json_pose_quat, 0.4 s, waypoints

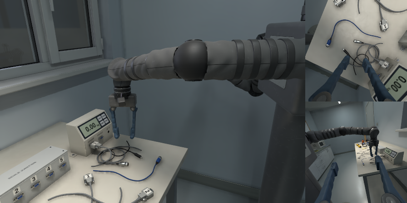R 355 -243 1091, 32 94 -10, 94 -33 -3, 124. L 652 71 901, 0 8 -100, 100 6 0, 44. Camera 436 782 1290, 13 -94 -33, -99 -13 -3
{"right": {"position": [0.355, -0.243, 1.091], "rotation": [0.398, -0.612, -0.421, -0.538], "gripper": 0.124}, "left": {"position": [0.652, 0.071, 0.901], "rotation": [0.029, -0.683, -0.729, -0.030], "gripper": 0.044}}

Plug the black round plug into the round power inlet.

{"left": {"position": [0.617, 0.067, 0.883], "rotation": [0.125, -0.434, -0.892, -0.035]}}
